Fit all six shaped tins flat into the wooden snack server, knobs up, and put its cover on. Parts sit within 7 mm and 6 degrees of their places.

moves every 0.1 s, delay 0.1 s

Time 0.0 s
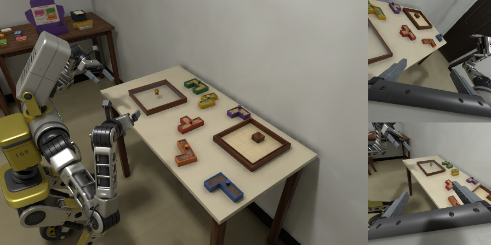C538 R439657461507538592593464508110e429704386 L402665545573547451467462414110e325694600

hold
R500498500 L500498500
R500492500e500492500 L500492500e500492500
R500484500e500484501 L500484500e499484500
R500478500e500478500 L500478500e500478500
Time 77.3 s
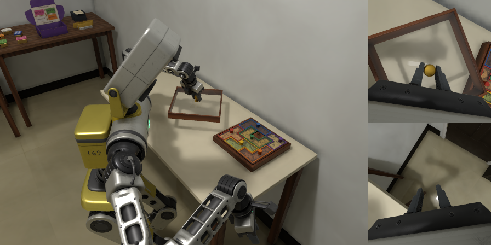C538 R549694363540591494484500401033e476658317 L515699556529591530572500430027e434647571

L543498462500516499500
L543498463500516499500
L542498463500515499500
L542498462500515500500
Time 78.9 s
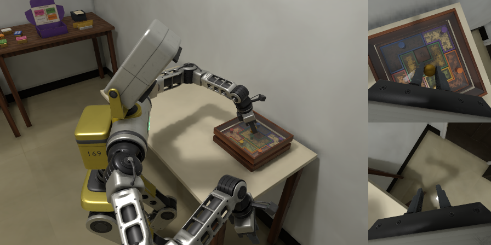C538 R549694363541591494484500401033e476659317 L577706501542591501503500400027e500658549

Le499499501
hold
hold
L500499500500500501500
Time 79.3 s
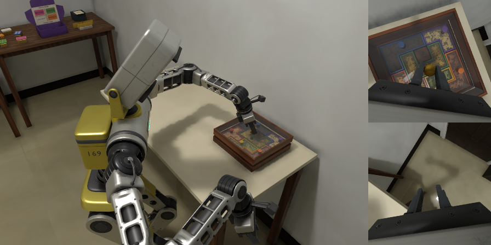C538 R549694363541591494484500401033e476658317 L577707501543591501503500400027e500658549

L500500500
L500502500
L499504500
L499504500
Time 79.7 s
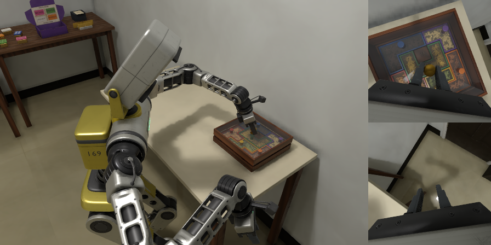C538 R549694363541591494484500401033e476658317 L577708501542591501503500400027e500658549

L500504500
L500502500
hold
hold
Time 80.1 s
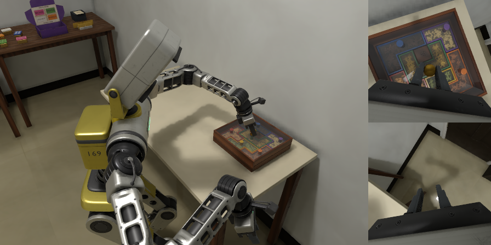C538 R549694363541591494484500401033e476658317 L577710502542591501503500400027e500659549

hold
L500500499500500500517
hold
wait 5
L500490500
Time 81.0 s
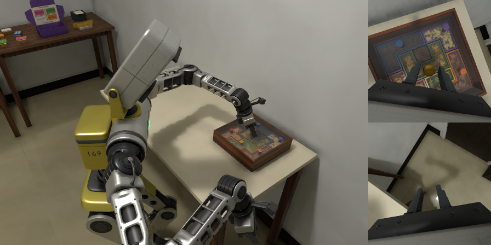C538 R548694363541591494484500401033e476658317 L577710501542591501503500400044e500659549

L500477500
L498464500
L494457500500500500536
L487455500
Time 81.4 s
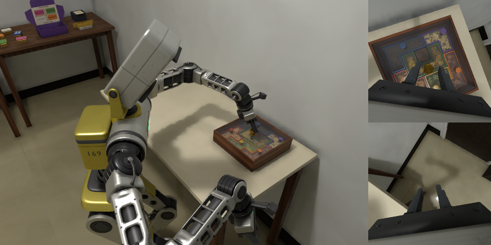C538 R549694363541591494484500401033e476658317 L576701501542591501503500400044e500656549

L478459500
L468467499
L461476499e483489515
L459487499e482492515
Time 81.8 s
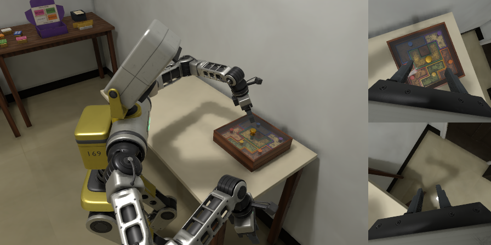C538 R549694363541591494484500401033e476658317 L567683501542591501503500400080e497649553

L463495499e483495513
L472499499
L481500500
L490500500
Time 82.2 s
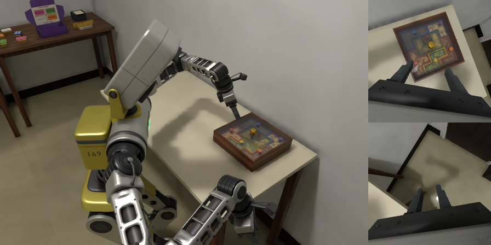C538 R548694363540591494484500401033e476659317 L552680501542591501503500400080e490647559

hold
hold
hold
hold
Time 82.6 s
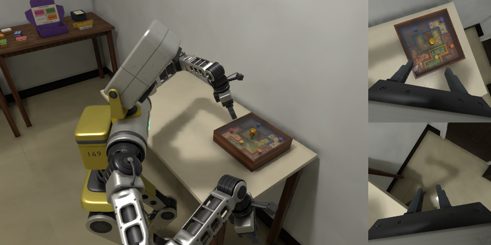C538 R549694363541591494484500401033e476659317 L549680501542591501503500400080e488647559

hold
hold
hold
hold
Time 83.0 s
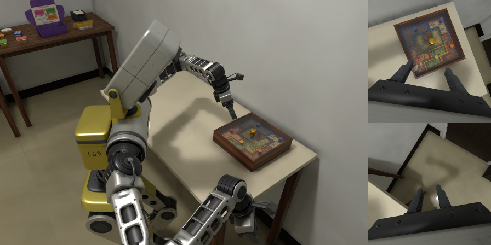C538 R548694363541591494484500401033e476659317 L549680501542591501503500400080e488647559

hold
hold
hold
hold
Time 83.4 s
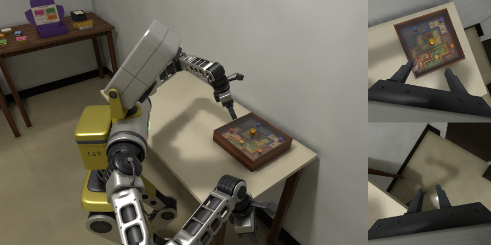C538 R548694363541591494484500401033e476659317 L549680501542591501503500400080e488647559

done
